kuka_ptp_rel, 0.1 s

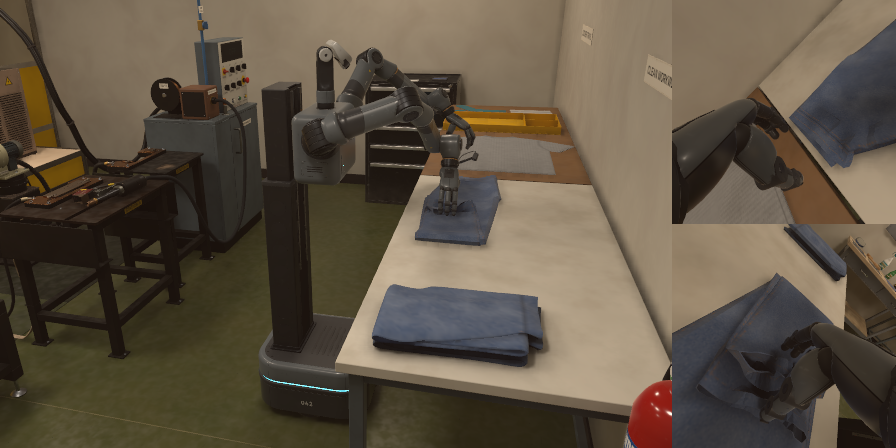R joints 115 15 -111 89 115 -83 172, 502 44 865, 0 12 -99, 0 -99 -12, 88, tips 17 -6 124, 28 99 125, 6 99 125, -17 99 121. L joints -14 137 -35 97 20 31 97, 494 541 966, 0 0 -100, -98 18 0, 62, tips 16 -7 124, 27 -86 125, 6 -86 124, -16 -86 121. Torso joints 592. Base. Camera 599 -1950 1590, -24 90 -37, 97 25 -2

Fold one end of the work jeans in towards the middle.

R: PTP_REL {A1 0.26, A2 1.32, A3 0.11, A4 1.13, A5 -0.03, A6 1.90, A7 -0.49}
L: PTP_REL {A1 -0.09, A2 0.01, A3 0.06, A4 -0.11, A5 0.00, A6 0.10, A7 0.05}
L: GRIP(62.5)
